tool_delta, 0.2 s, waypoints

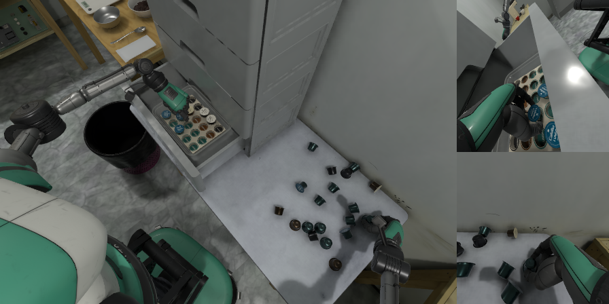R 428 826 149, -16 87 47, 95 0 32, 11, tips 15 29 124, 15 66 125, 6 44 70, -10 40 62, -21 39 56. L -202 794 535, 5 100 7, -82 0 57, 23, tips 15 -21 124, 15 -74 125, 7 -44 66, -10 -42 57, -22 -41 52. Base. Camera 850, -2 90 43, 100 3 0

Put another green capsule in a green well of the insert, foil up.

R523490471500500499489t501509498i501491498m500500496r500500496l500501497 L499500483500500500502t500503500i500498500m499501508r500503507l501502507 B500500500
